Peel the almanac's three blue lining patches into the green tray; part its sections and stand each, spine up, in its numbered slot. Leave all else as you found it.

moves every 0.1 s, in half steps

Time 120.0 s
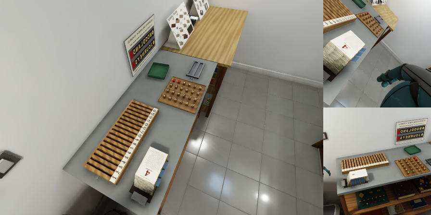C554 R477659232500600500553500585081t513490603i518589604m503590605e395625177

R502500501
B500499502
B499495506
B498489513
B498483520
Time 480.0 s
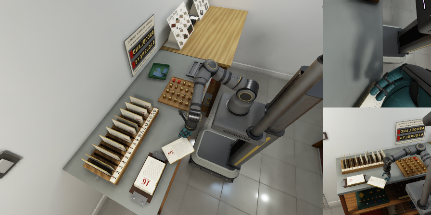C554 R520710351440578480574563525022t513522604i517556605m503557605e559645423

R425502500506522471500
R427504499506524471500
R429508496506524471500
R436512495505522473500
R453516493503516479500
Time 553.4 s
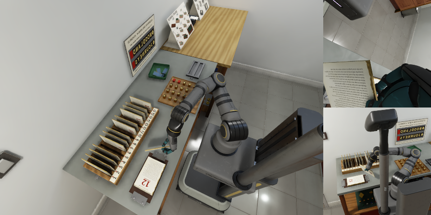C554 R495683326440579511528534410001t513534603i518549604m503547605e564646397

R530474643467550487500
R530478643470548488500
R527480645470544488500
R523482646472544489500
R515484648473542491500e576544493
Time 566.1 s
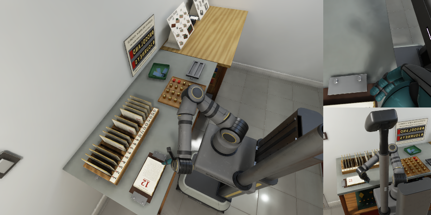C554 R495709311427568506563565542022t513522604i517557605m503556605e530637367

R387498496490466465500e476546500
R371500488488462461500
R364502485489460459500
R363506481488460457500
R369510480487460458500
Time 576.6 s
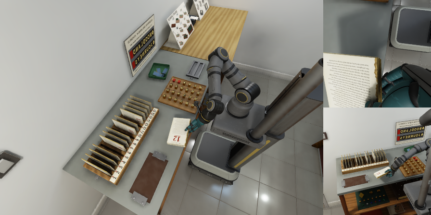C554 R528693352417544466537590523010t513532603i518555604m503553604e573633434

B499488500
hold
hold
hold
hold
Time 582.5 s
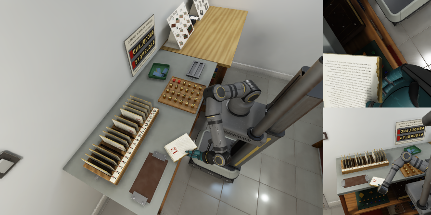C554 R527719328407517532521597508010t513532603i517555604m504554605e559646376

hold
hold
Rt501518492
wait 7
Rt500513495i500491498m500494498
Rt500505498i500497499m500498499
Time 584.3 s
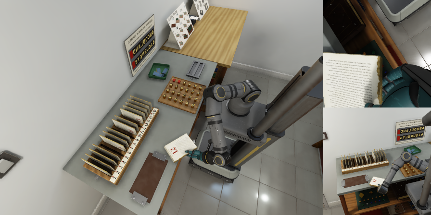C554 R527718328407517532521597508018t513528603i517560605m504558605e559646376

Rt500491501i500506500
Rt500494501i500501500m499500500
R501500502i500498500
Rt500498500i500496500m500498500
hold
R499502503
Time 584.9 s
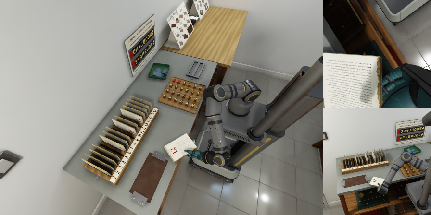C554 R527719328407517532521597508030t513519604i517561605m504561605e559646376

R501502502
R509502496
R520500486
R534498473
R543496464t500496500i500503500m500504500
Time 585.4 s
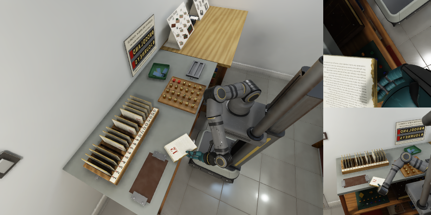C554 R529719326407517532521597508030t513518604i517561605m504560605e559647374

R547490469499492494500t500493500i500507500m500507500
R550482483498484486500
R553474510496472473500
R558468535496462462500e486456584
R555468556496454458500
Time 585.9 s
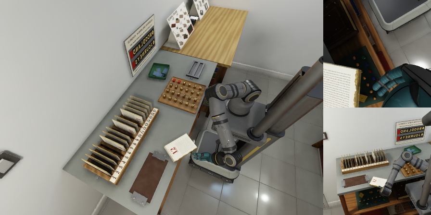C554 R540716324406529520531595510043t513512604i517567605m504567605e560643377

R544470570497452455500
R522476580496452453500
R502480585496452453500
R479484587496452453500e509506666
R463488586494452454500
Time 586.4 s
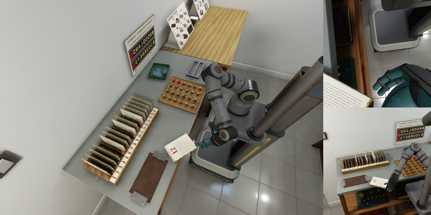C554 R545712337419557489554581522044t513511604i517568605m504567605e559637406

R454494572494456459500
R453498555493462466500
R458500533495472476500
R467502515499480483500
R478502506
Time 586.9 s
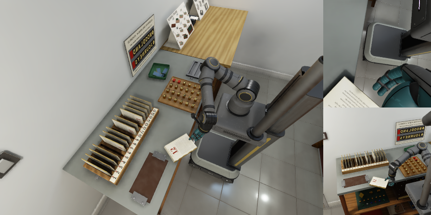C554 R537712347439573469565568534044t513511604i517568605m504567605e561643425

hold
hold
hold
hold
R496500497503500492500
R490500493505502487500
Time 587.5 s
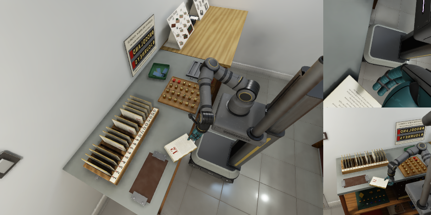C554 R535713347441575469566567536044t513511604i517568605m504567605e561644425

R487500491507502486500
R484500490
R485500492
R486500493500500500500
R486498493
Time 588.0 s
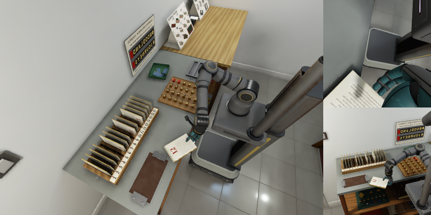C554 R533713345446579471570561537044t513511604i517568605m504568605e559645421

R485498492
R485498492
R486500493
R489500496
hold
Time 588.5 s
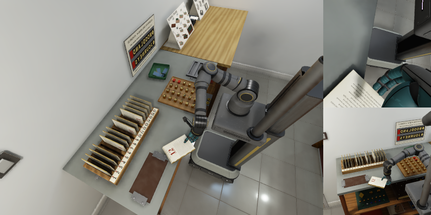C554 R530713343446579471570561537044t513511604i517568605m504568605e558646419

R502498504m499499501
R508500507
R513500509i501499501
R516500510
R513498509
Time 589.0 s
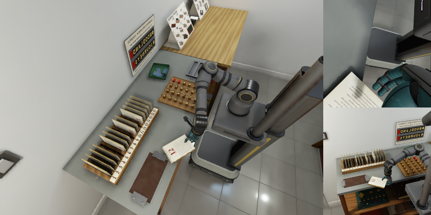C554 R532713344446579471570562537044t513511604i518568606m503567606e558645420

Rm501500499
hold
hold
hold
R504500505495498509500t500506500i499494499m500495500
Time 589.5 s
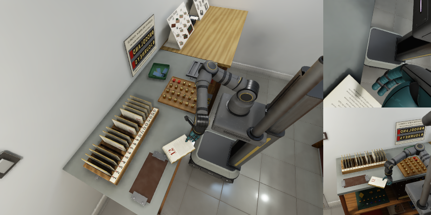C554 R532713345446579471570562537044t513511604i518568606m504567605e559645421

R510502507489496518500t500511500i499489499m500489500e513496527
R513502509484496527500t500506500i499496499m500499500e520492539
R516504510483496530500t500501500i500499500m500499500e523488540
R516504510484496532500t500503500i500497500m500497500e523488540
R515504508483494530500t500505499i500496500m500497500e522488534
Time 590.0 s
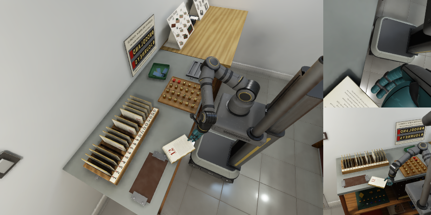C554 R534714346433564462556577532029t513519604i517559605m504560605e562643427

R510504507488496521500t501514497i500491498m500495499
R504504503t500502500i500498500m500497500
R497506499t500504499i500497499
R494506496t499495501i500502501
R492504497t500503500i500498500m500499500
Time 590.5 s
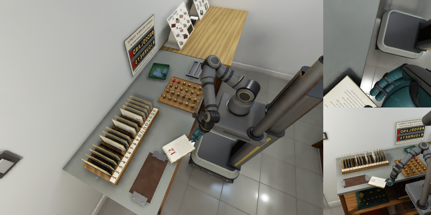C554 R535714346429558459550582529019t513525603i517555605m504557605e564643429

R492500497t501510498i500494499m500497499
R490500498t500497501i500501501m499500500
R489498496m500501500
R489498494i500505501
R486498493i500503500
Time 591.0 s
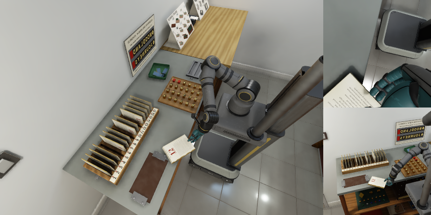C554 R533714345430558459550581529022t513523604i517556605m504557604e563643428

R485500492t500499500m500500501
R483500492
R483500492i501501500
hold
Rm500497502
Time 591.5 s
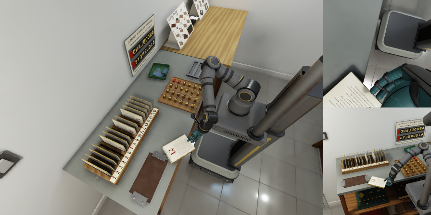C554 R533714345430559459551581530024t513522604i518558605m504560604e563643428

Ri500499500m500496502
R483504492497500504500m500495502
R483504492
Ri500498500m500494501
hold
R481502491
R477502489i499499500m499494501
